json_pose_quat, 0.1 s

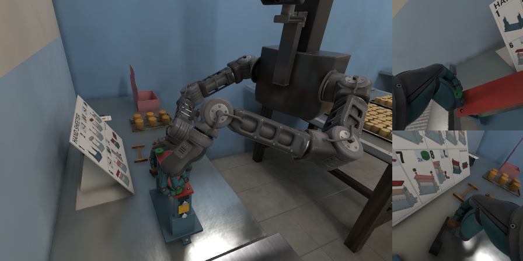R 635 -160 19, 26 12 -96, 3 -99 -11, 14, tips 15 33 123, 24 62 125, 5 63 124, -11 43 56. L 727 137 189, 0 0 -100, -100 2 0, 19, tips 16 -28 124, 24 -61 125, 6 -63 124, -10 -43 56. Base. Camera 949 498 588, -54 -69 -48, -80 61 3
{"right": {"position": [0.635, -0.160, 0.019], "rotation": [0.058, -0.990, -0.006, -0.131], "gripper": 0.014, "thumb": [0.015, 0.033, 0.123], "index": [0.024, 0.062, 0.125], "middle": [0.005, 0.063, 0.124], "ring": [-0.011, 0.043, 0.056]}, "left": {"position": [0.727, 0.137, 0.189], "rotation": [0.001, -0.700, 0.714, -0.001], "gripper": 0.019, "thumb": [0.016, -0.028, 0.124], "index": [0.024, -0.061, 0.125], "middle": [0.006, -0.063, 0.124], "ring": [-0.010, -0.043, 0.056]}, "base": [0.000, 0.000, 0.000]}

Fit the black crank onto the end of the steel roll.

{"right": {"position": [0.635, -0.159, 0.020], "rotation": [0.061, -0.990, -0.010, -0.130], "gripper": 0.000, "thumb": [0.018, 0.067, 0.107], "index": [0.021, 0.044, 0.117], "middle": [0.005, 0.045, 0.115]}, "left": {"position": [0.728, 0.139, 0.190], "rotation": [0.001, -0.692, 0.722, -0.002], "gripper": 0.003, "thumb": [0.017, -0.055, 0.114], "index": [0.022, -0.049, 0.120], "middle": [0.006, -0.053, 0.120]}}
